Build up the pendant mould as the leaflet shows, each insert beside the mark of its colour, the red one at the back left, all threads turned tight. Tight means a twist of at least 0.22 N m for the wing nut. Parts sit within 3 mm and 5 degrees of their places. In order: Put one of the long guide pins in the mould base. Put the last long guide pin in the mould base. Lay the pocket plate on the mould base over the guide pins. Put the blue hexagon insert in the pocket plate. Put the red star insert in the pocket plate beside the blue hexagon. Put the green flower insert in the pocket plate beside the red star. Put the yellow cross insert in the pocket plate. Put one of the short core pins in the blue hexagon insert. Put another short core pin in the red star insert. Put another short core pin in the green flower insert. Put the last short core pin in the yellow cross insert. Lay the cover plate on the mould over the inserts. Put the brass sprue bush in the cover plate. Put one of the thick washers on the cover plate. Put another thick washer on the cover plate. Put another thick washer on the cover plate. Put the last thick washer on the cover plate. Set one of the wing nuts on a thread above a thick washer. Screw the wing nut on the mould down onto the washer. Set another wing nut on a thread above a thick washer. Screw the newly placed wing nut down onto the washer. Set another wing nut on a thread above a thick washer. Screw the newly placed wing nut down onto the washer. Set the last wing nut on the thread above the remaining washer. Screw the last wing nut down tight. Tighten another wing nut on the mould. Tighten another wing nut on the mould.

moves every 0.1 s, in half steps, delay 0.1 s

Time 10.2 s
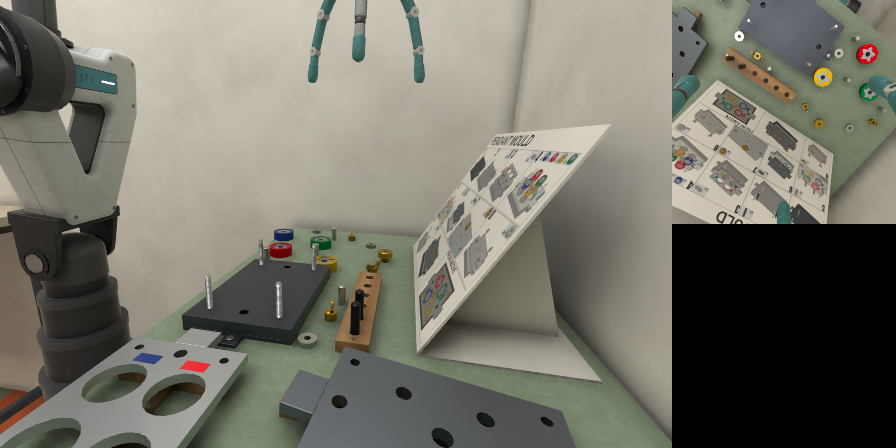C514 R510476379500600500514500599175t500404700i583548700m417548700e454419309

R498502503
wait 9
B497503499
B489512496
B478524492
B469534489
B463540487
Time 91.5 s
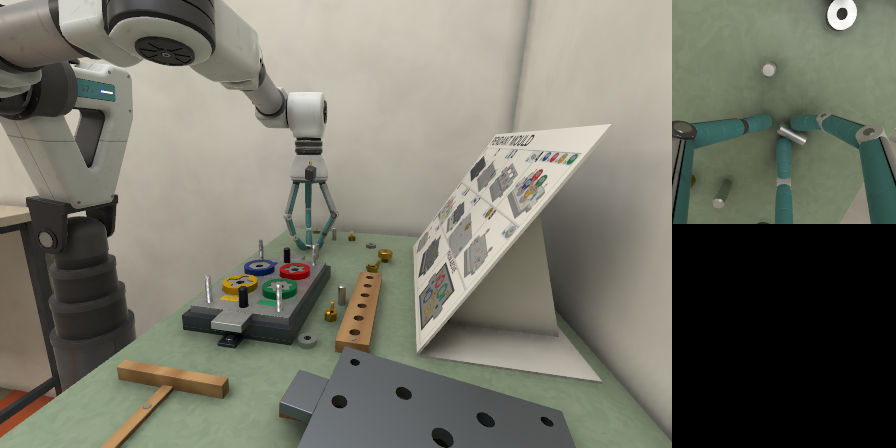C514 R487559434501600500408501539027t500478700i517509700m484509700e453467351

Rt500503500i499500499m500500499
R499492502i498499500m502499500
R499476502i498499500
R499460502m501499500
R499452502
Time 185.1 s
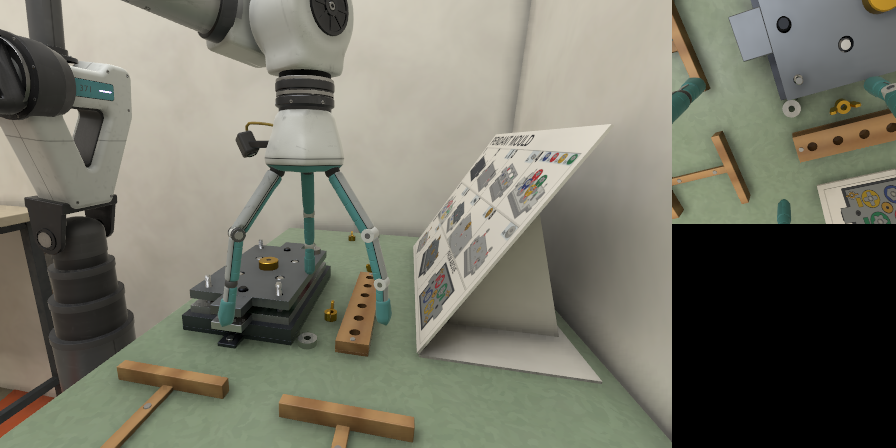C514 R493544337501600496585502553175t500404700i583548699m417548699e412460296

R498500445484500500500i501501500e495496497
R501500444481500500500e492492498
R501500444481500500500i499499500
R500500446484500500500
R498508450486500501500
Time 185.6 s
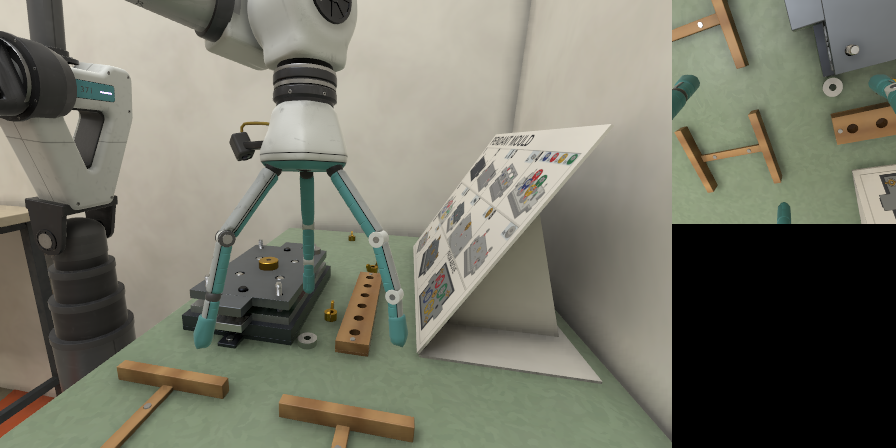C514 R493543324501599484585508552175t500403700i583548699m417548699e411459296

R501510461488500500500
hold
R499502495
hold
hold
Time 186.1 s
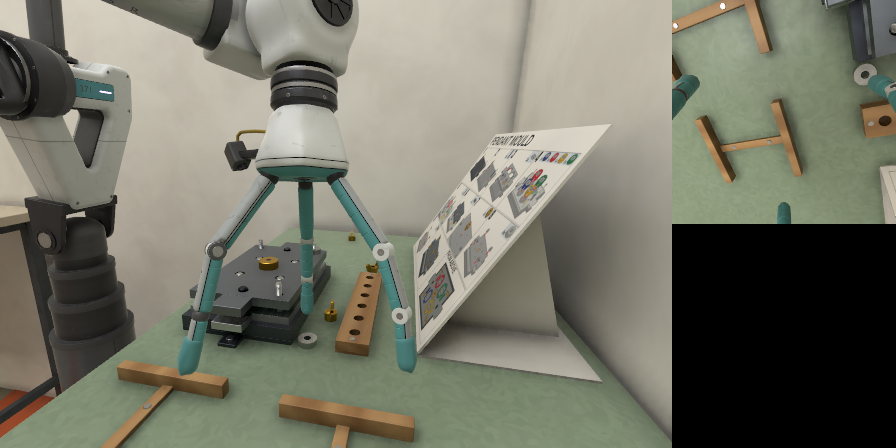C514 R494544318501598479585510552175t500403700i583548699m417548699e410459295

hold
R498484508t500506500i495497500m506497500
R498470515503500499500t500511500i490494500m510494500
R498468529507500500500t500511500i489494500m511494500
R497478543512500500500t500511500i490494500m510494500
R498490553514500499500t500511500i490494500m511494500e503494502
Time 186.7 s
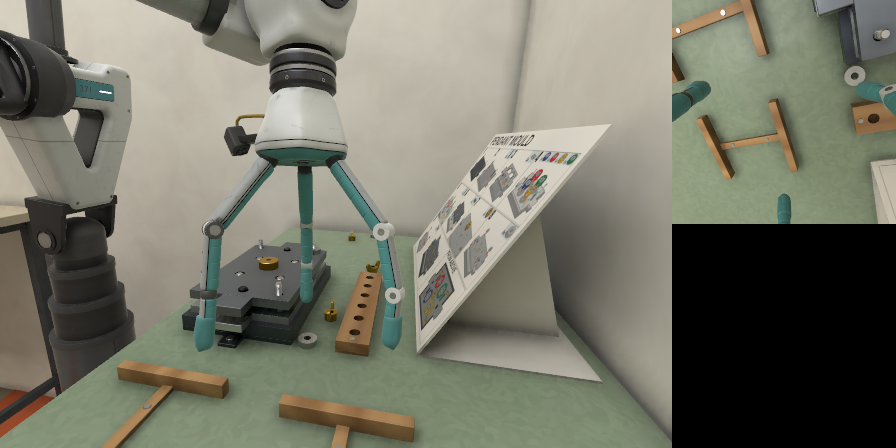C514 R493540322501598482585509552150t500418700i570540700m430541699e410458296

R498496557514500499500t500511500i490494500m510494500
R498498557514500499500t500511500i489494500m511494500
R496502556516500500500t500511500i489494500m511494500
R497512555515500502500t500511500i489494500m511494500
R496520552513500501500t500511500i489494500m511493500
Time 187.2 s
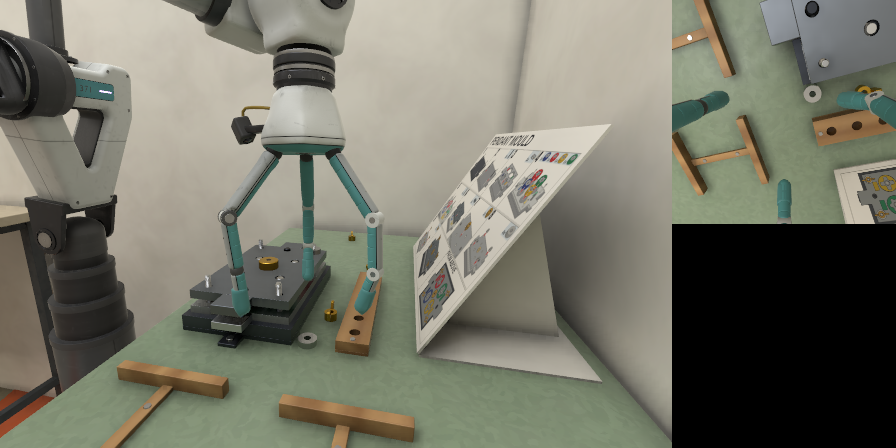C514 R493540334501600493585503553110t500437700i552530699m448530699e411458297

R498532546512500500500t500511500i489494500m510493500
R498542534510500499500t500511499i490494500m510494500
R498548522t500511499i490494500m511494500e505522499
R497550512t500512500i490494500m510494500e504520498
R499536506t500512500i490494500m510494500e504512500
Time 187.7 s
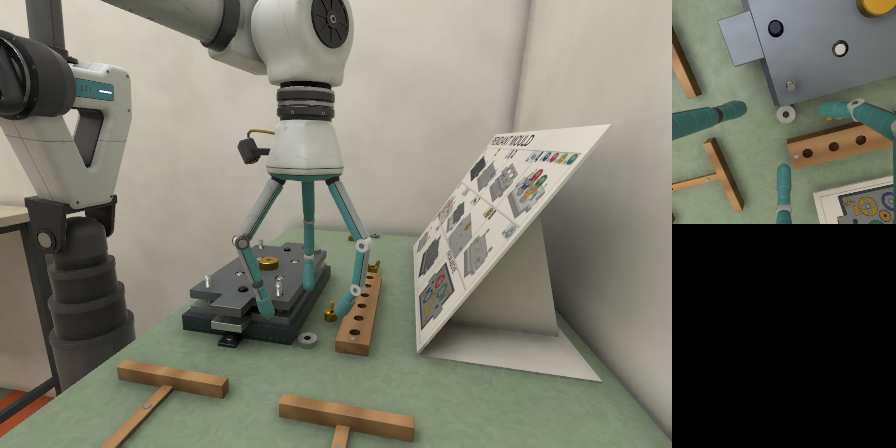C514 R493549341500600500585500553071t500456699i536521699m465520699e413462297

Rt500512500i490494500m510494500
Rt500512500i490494500m510494500
Rt500511500i496498500m504498500
Rt500504500i496498500m504498500
Ri499500500m501500500
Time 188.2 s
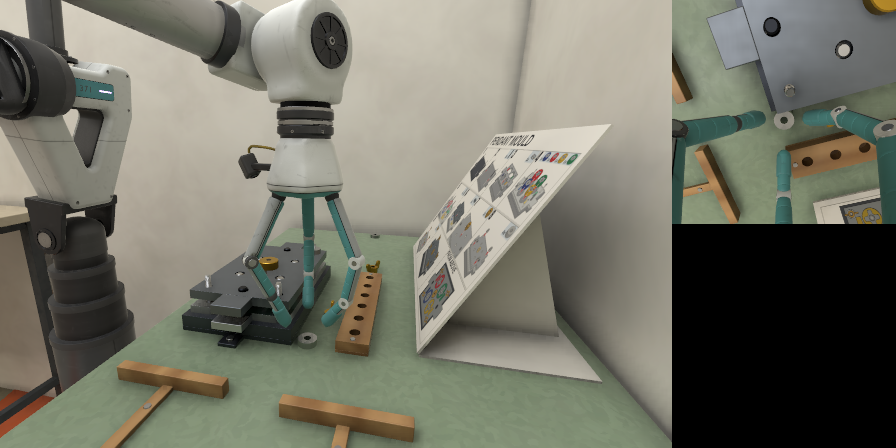C514 R493551341501600500585500553041t500474699i524514699m477513699e414462297

Rt500510497i485492496m514492496
Rt500503500i498499500m502499500
R498496503t500501500i498499500m502499500
R498480503t500480505i517509505m483510505
R497464501t500456505i543525506m457525506
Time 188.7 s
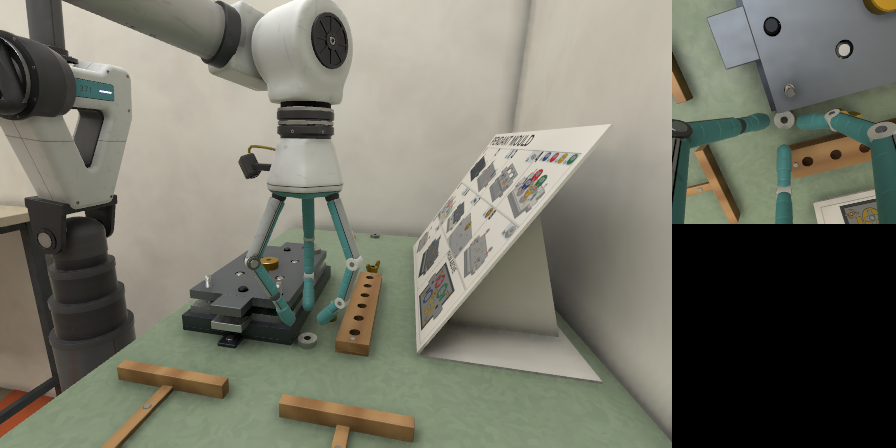C514 R493550341501600500585500553039t500472700i522513700m479512700e413462297

R498458492497500501500t500439501i557533501m443533501
R499464478493500500500t500454497i546527495m454527495
R501476463488500500500t500473496
R500490453486500501500
R499496448484500500500t500496499
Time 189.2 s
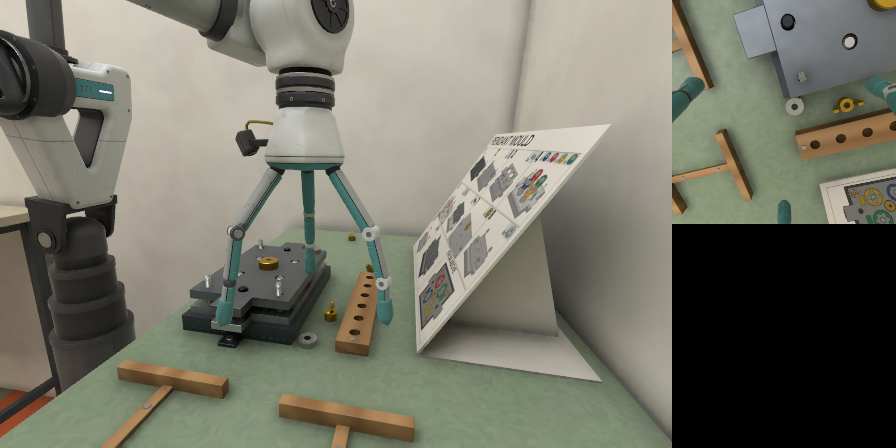C514 R493543335500600494585502553175t500404700i583548699m418548699e412459296

R498500445484500500500i501500500m499500500e491498495
R499500443484500500500e491498495
R499502443484502500500e492494498
R501504449484502500500e493502496
R499506455487500499500e497500498
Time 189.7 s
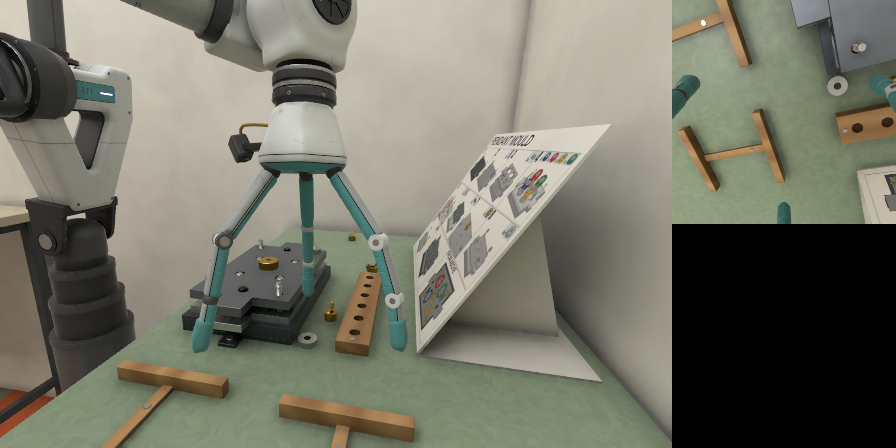C514 R494543322501599483585508552175t500404700i584548699m417548699e410458296

R496510472e501508498
R499506486
R499502497497500501500
hold
R498500503
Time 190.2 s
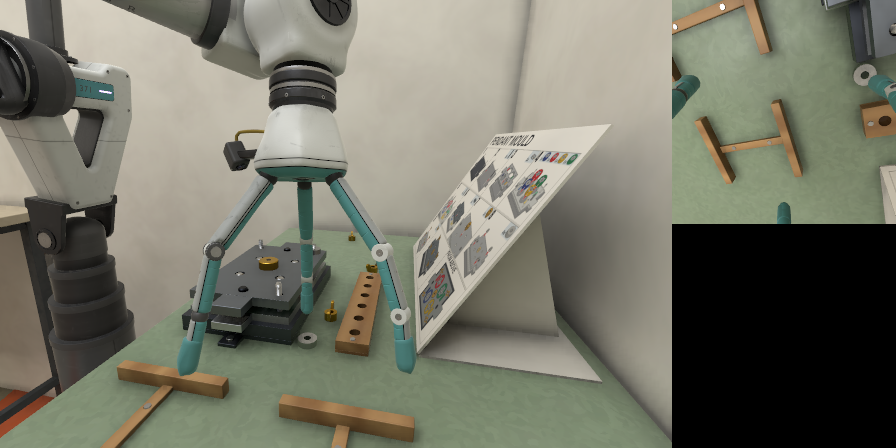C514 R493544318501598479585510552175t500404700i584548699m417548699e410459295

hold
R498510503
R498526503
R499542502
R499548502
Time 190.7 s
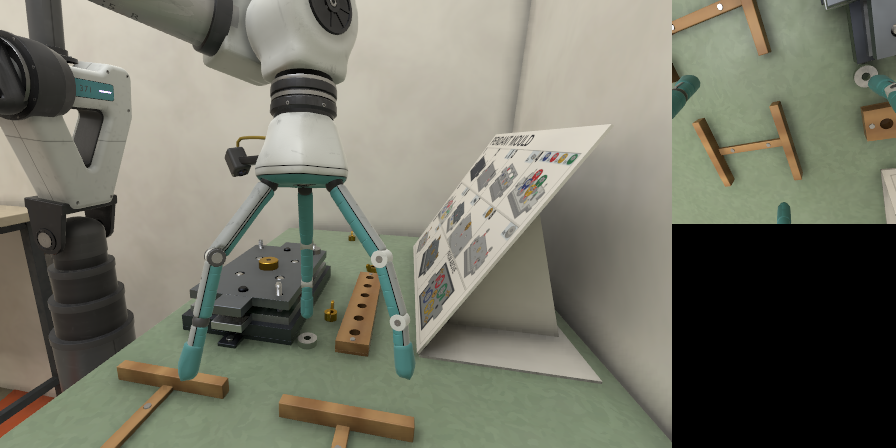C514 R493548318500598479585511551175t500404700i584548699m417548699e411461295

R499540502
R498526503
R499510497
R500504488
R501504479
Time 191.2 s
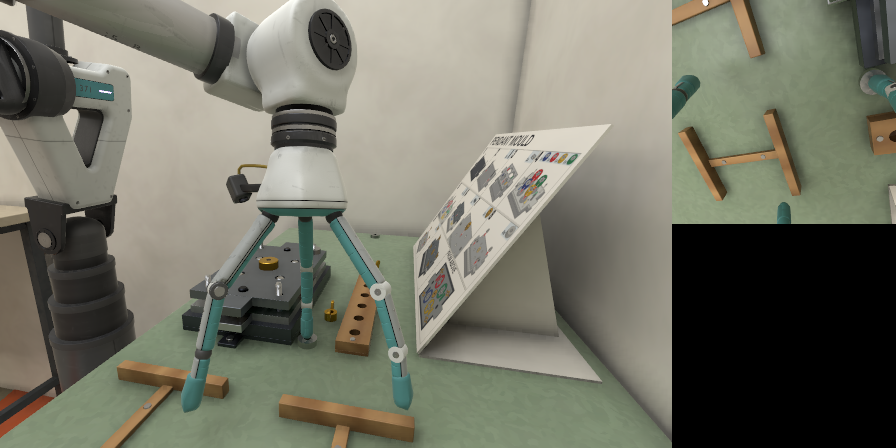C514 R493553318501598480585510552175t500404700i585549699m417548699e411463295

R502502473498500499500
R500492477i497499501
R500474488i496498502
R499458497e493478500
R498450503i500499500
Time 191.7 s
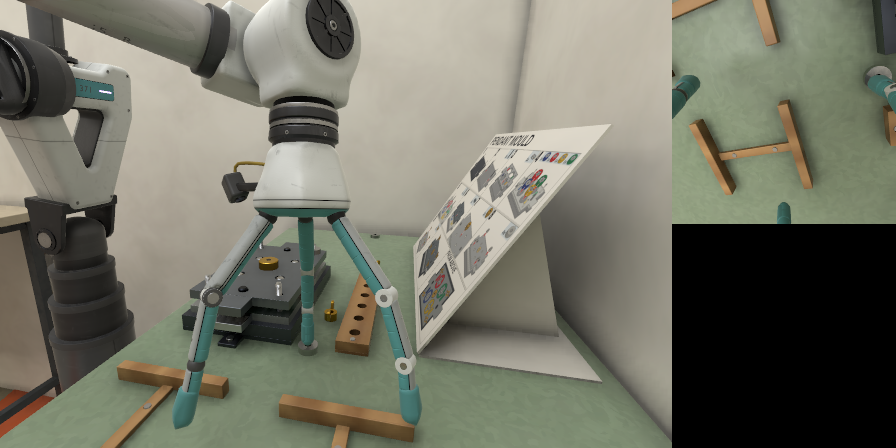C514 R494550313501598480585510552175t500404700i582548700m417548699e409462294

R497458505i501500499
hold
Ri501501500
R499498502
hold
hold
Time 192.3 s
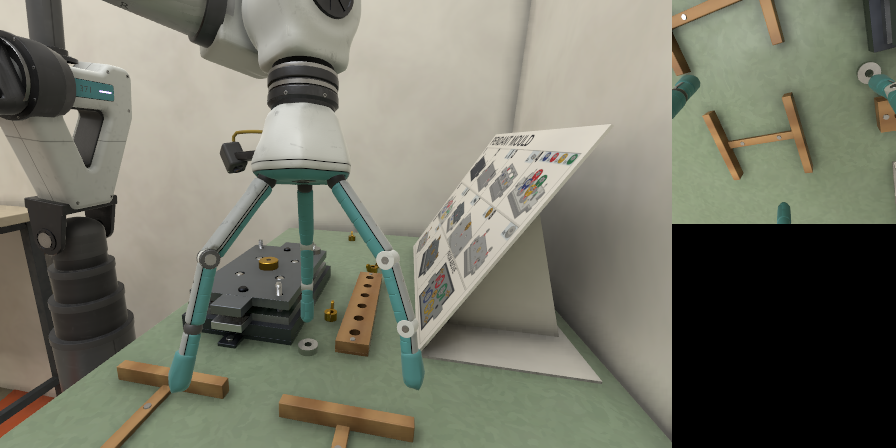C514 R494544314501598479585510552175t500404700i584548700m417548699e409459295

R498492515503502499500t500505500i495497500m506497500
R498486529507506500500t500511500i490494500m510494500
R498486546510510499500t500511500i490495500m511494500
R497492555513512498500t500511500i491495500m510494500
R497498559515512498500t500511500i490495500m510494500
R497500562515512498500t500511500i491494500m510494500
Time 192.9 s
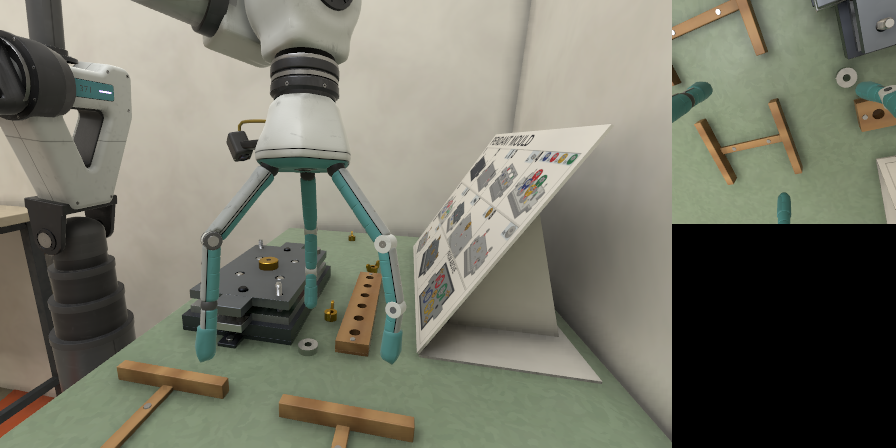C514 R494542321501599485588507547147t500420700i570540700m432540699e410459295

R497502562517512499500t500511500i491494500m510494500
R497504562516512500500t500511500i491494500m511494500e507498504
R496516556514512499500t500511500i490495500m511494500
R498526550512510500500t500511500i490495500m511494500
R497542536509508501500t500511500i490495500m511494500
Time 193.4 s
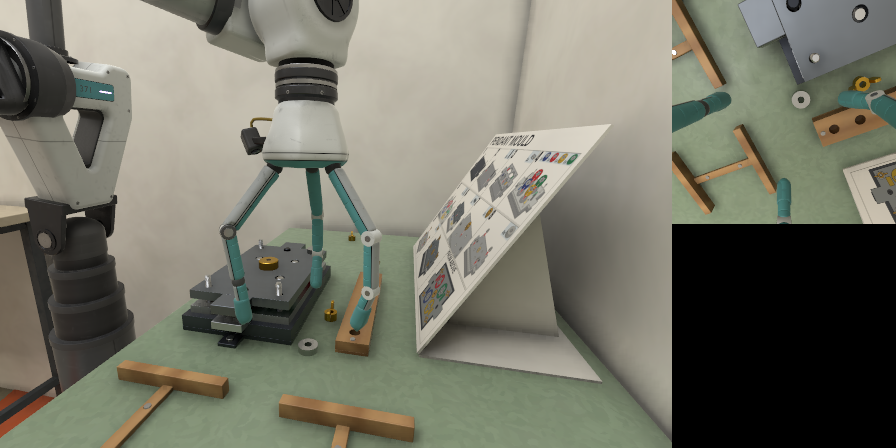C514 R493544334500600496592501540108t500439700i554531700m449530699e412459296

R498546522t500511500i490494500m510494500
R498536511503502499500t500511500i490494500m510494500
Rt500512500i490494500m510494500
Rt500512500i490494500m510494500
Rt500512500i490494500m510494500
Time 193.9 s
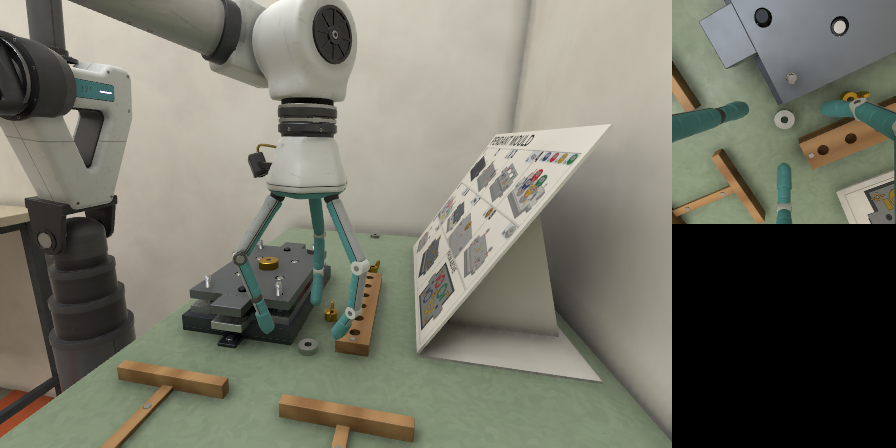C514 R493551338500600500593500537070t500458700i538522700m466520699e413462296

Rt500513500i489494500m510494500
Rt500512500i489494500m509495500
Rt500506500i495497500m504497500
Rt500503500i495497500m502499500
R499506502
